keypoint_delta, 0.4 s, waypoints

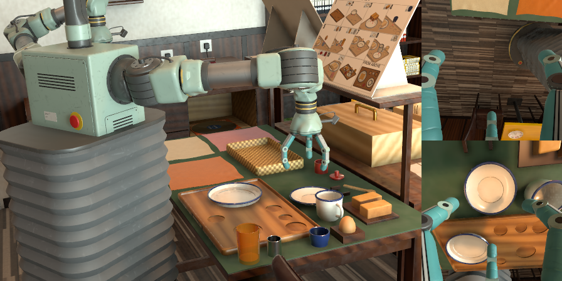R 241 573 1573, -1 100 0, -28 0 -96, 104, tips 0 -62 147, 50 29 147, -51 30 147. L -404 342 2016, 0 100 0, 79 0 -61, 142, tips 0 82 147, 71 -41 147, -71 -41 147. Base. Camera 702, -2 30 95, 100 6 0

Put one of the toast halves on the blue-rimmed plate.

R617512468433499507569501497t500501499i502501500m498501500 L500500500 B500500500
